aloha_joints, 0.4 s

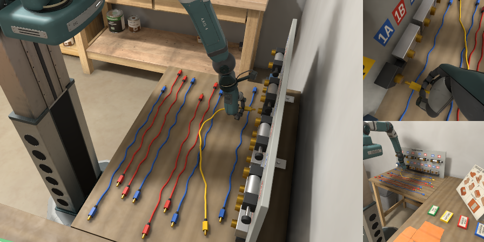R joints -14 82 73 9 123, 652 170 54, 39 62 -68, -9 -71 -70, 0, tips 17 37 106, 20 54 108, 6 45 62. Torso joints 937. Base. Camera 694 -741 874, -21 67 -71, 95 30 0
[-0.247, 1.435, 1.275, 0.162, 2.148, 0.00, 0.017, 0.037, 0.106, 0.020, 0.054, 0.108, 0.006, 0.045, 0.062, 0.937, 0.000, 0.000, 0.000]

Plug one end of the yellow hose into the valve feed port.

[-0.241, 1.450, 1.218, 0.235, 2.134, 0.00, 0.019, 0.049, 0.099, 0.021, 0.042, 0.101, 0.006, 0.046, 0.062, 0.937, 0.000, 0.000, 0.000]
